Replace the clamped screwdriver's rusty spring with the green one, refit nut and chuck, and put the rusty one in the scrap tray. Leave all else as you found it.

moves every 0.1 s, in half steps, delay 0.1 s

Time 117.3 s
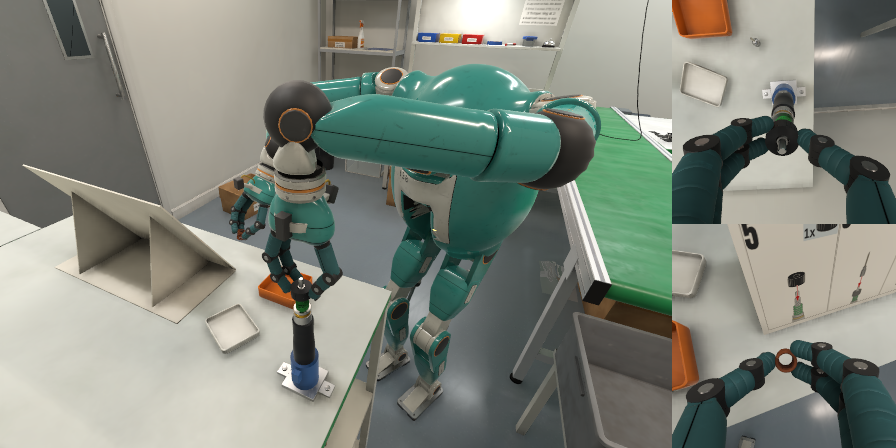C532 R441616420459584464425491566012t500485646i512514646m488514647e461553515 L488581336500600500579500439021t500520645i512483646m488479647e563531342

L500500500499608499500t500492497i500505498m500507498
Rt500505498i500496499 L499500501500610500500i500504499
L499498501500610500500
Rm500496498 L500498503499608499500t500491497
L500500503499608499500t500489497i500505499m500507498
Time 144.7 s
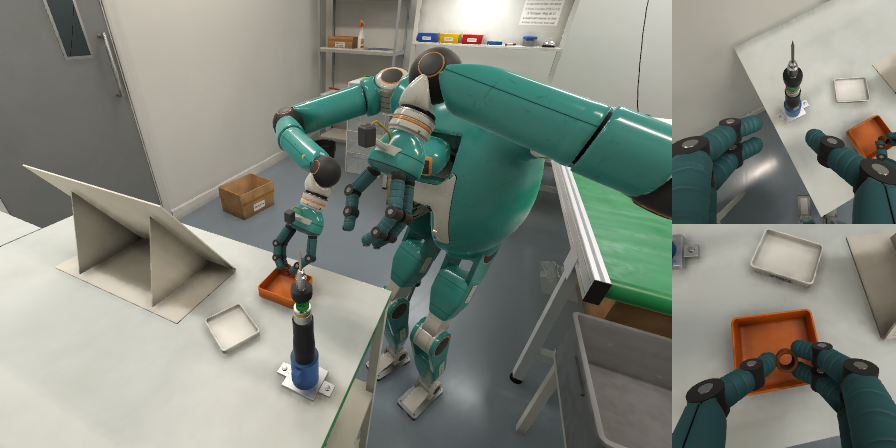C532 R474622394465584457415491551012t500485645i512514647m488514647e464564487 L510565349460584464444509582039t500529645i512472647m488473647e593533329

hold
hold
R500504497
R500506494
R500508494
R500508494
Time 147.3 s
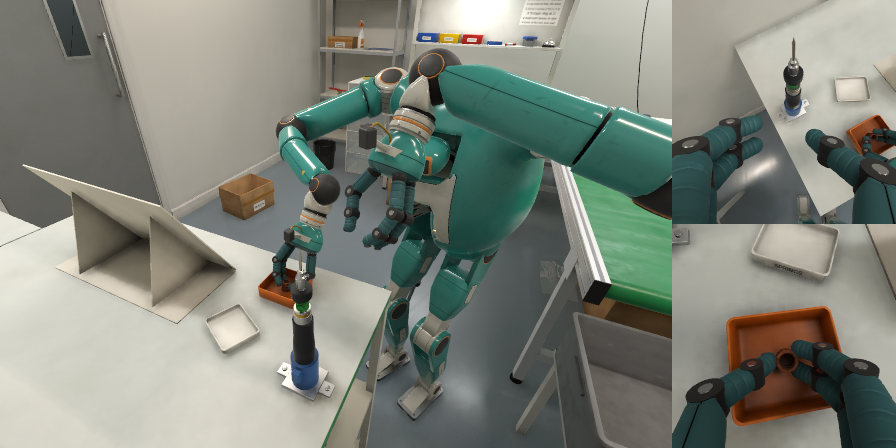C532 R474631390465584458415491551012t500485645i512515647m488514647e467569484 L510565349461585464444509582039t500529645i512472647m488473647e594533329

hold
Rt500503499i500498499m500496498
R500500500499502499500t500501500i500499500m500499500
Rt500499500i500501500m500501500
R500498500t500498500i500503500m500502500
R500490500t500497500i500504500m500504500
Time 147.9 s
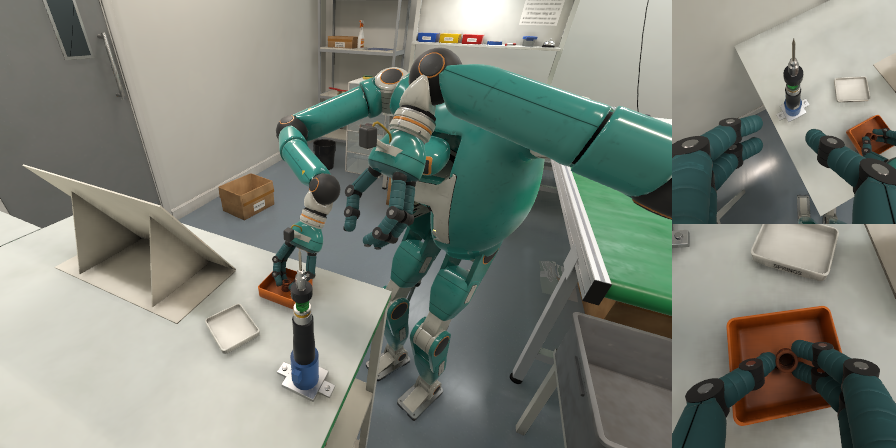C532 R474631390466584457415492552013t500484646i512515647m488514647e467570484 L510565349461585464444509582039t500529645i512472647m488473647e594533329

R500478500501498501500t500496500i500505500m500505500
R500466500t500494500i500506500m500507500
R501456501i500504500m500505500
R504448504e490468501
R505444509e488464505
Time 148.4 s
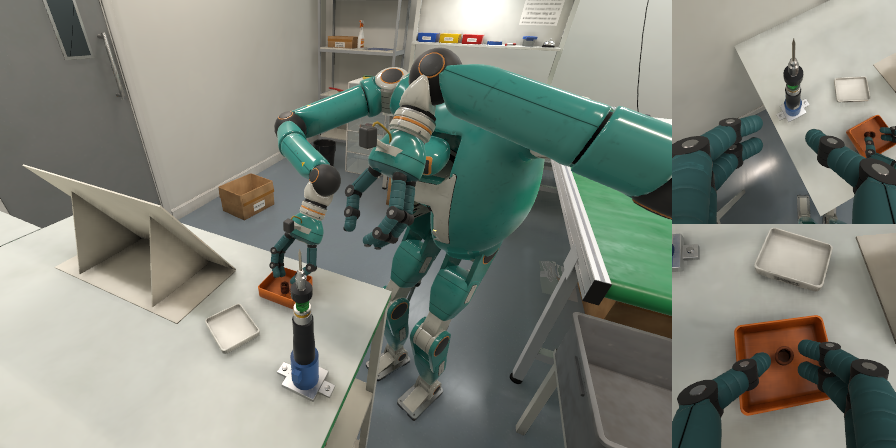C532 R474624390465584457415491552026t500478646i512522647m488521647e466566484 L510565349461585464444509582039t500529645i512472647m488473647e594533329

R512432519t500499500e487460512
R518424529e486458518
R518424532e486458518
R515434529
R510456520
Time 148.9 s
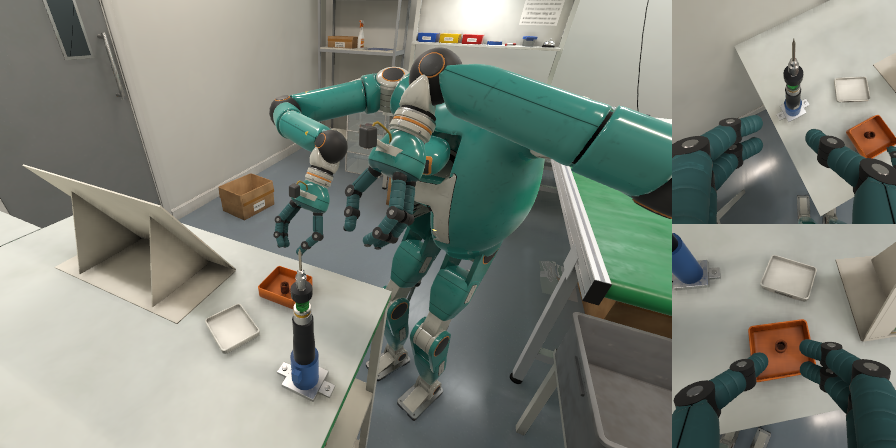C532 R477605396465583457415491552029t500476646i512522647m488522647e463555487 L510565349461585464444509582039t500529645i512472647m488473647e594533329

R505470512
hold
R500496500
hold
hold
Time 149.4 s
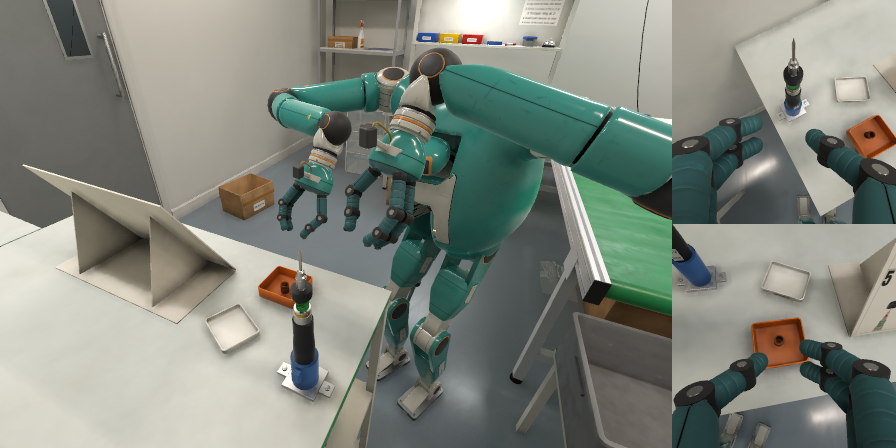C532 R479598399465584457415491552029t500476646i512522647m488522647e462552489 L510565349461585464444509582039t500529645i512472647m488473647e594533329

hold
hold
hold
hold
hold
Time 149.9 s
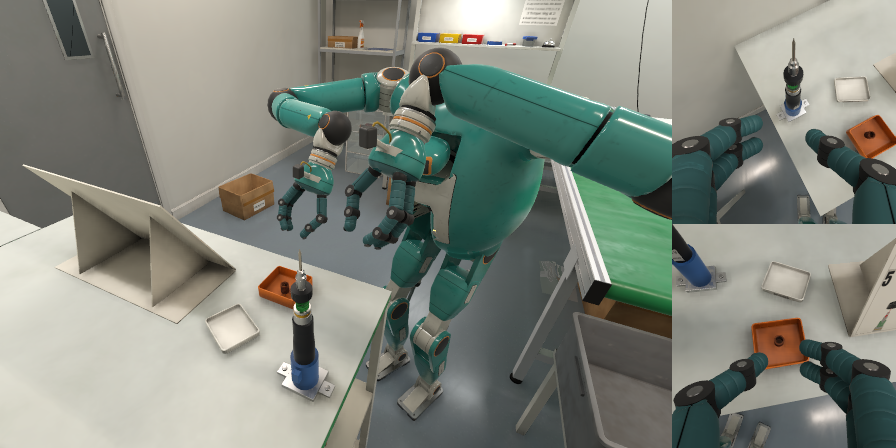C532 R479598399465584458415491552029t500476646i512522647m488522647e462552489 L510565349461585464444509582039t500529645i512472647m488473647e594533329

hold
hold
hold
hold
hold
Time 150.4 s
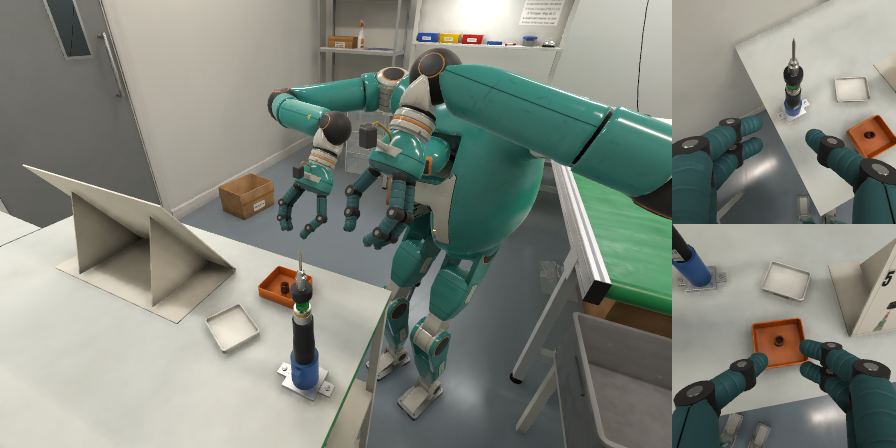C532 R479598399465584458415491552029t500476646i512522647m488522647e462552489 L510565349461585464444509582039t500529645i512472647m488473647e594533329

done
